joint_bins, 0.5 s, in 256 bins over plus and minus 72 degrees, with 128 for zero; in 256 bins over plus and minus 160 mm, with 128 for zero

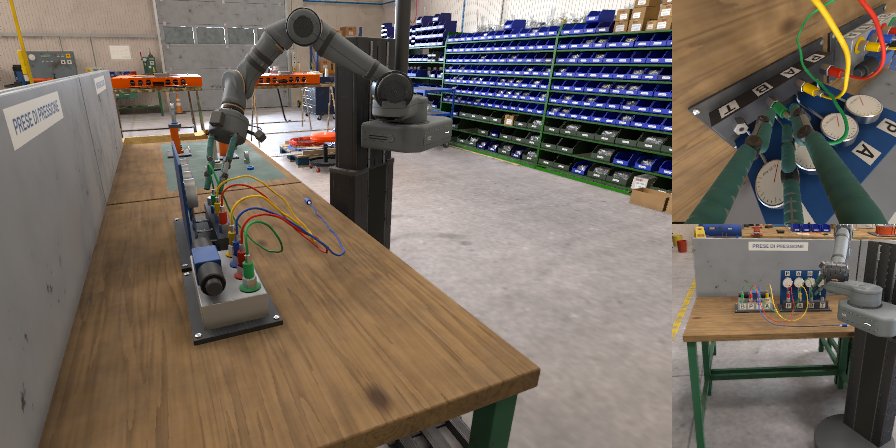R joints 77 64 49 87 37 53 -94, -172 -580 125, 22 -53 -82, 95 -6 29, 28. Torso joints 752. Base. Camera 718 -1232 432, -57 74 -36, 80 61 -1

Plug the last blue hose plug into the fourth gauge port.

130 118 111 132 89 129 158 71 128 128 128 128
